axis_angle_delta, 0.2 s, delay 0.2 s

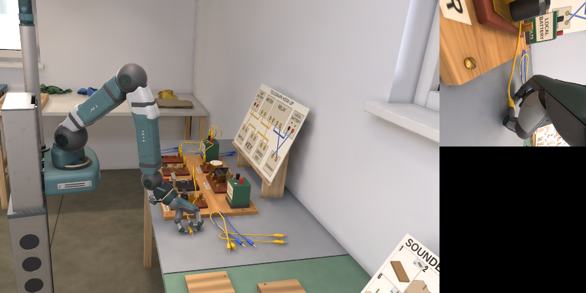R 426 -319 1, 1 -61 -79, 100 -2 3, 1, tips 18 34 106, 18 57 107, 7 44 69. Base. Camera 0 -1443 755, 39 86 -33, 92 -39 7

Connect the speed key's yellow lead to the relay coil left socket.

position: 0.0 0.0 0.2; rotation: 0.40 -0.49 0.77 0.1; gripper: 0.0; thumb: 0.1 0.8 -0.4; index: 0.1 -0.5 -0.3; middle: 0.0 0.0 -0.5
base: 0.0 0.0 0.0
